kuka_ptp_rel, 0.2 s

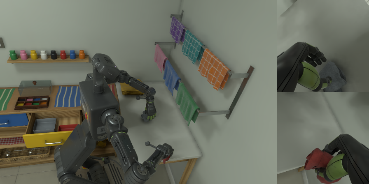R joints 84 96 -111 127 71 -26 2, 355 -325 246, 8 4 -100, 84 54 9, 14, tips 14 26 125, 22 54 126, 4 56 126, -13 49 122, -28 50 109. L joints 71 28 -82 95 81 -75 -30, 432 55 234, 4 34 -94, 9 94 34, 39, tips 15 -20 124, 21 -74 126, 4 -74 125, -12 -74 122, -27 -76 109. Torso joints 427. Base. Camera -252 -944 1383, 40 69 -60, 90 -44 10

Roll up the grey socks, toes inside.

R: PTP_REL {A1 0.00, A2 -0.01, A3 0.01, A4 0.02, A5 -0.05, A6 -0.02, A7 0.06}
R: GRIP(0.2)
L: PTP_REL {A1 -1.61, A2 -0.24, A3 -0.97, A4 -1.44, A5 -2.46, A6 1.34, A7 2.13}
L: GRIP(38.9)
